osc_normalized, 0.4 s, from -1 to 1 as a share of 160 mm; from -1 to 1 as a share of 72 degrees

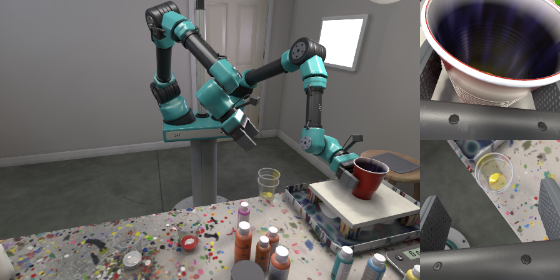R 681 69 244, 29 64 -71, 91 -41 0, 94. L 797 425 125, 97 18 -17, 18 -98 -1, 94. Camera 1358 -173 571, -90 14 -42, 16 99 -1

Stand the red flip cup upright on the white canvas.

[0.000, 0.000, 0.000, 0.000, 0.000, 0.000, -0.99, -0.107, -0.020, -0.001, -0.001, 0.007, 0.000, -1.00]
